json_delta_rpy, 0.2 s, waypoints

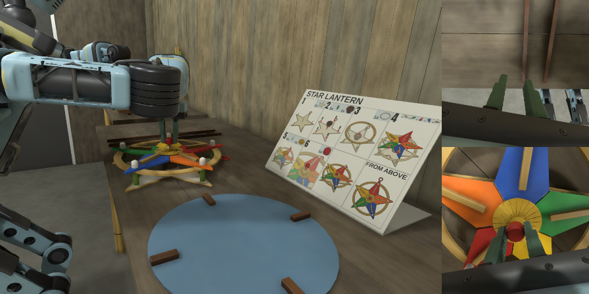R 485 -84 99, 0 -1 -100, -86 50 0, 28. L 397 337 158, -1 0 -100, -20 -98 0, 28. Base. Camera 265 -899 338, 43 85 -30, 90 -44 3

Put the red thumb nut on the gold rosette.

{"right": {"position": {"x": -0.8, "y": 0.6, "z": -2.0}, "rotation": {"roll": 0.0, "pitch": 0.0, "yaw": -0.2}, "grip": 0.00}, "left": {"position": {"x": 0.0, "y": 0.2, "z": -0.1}}}
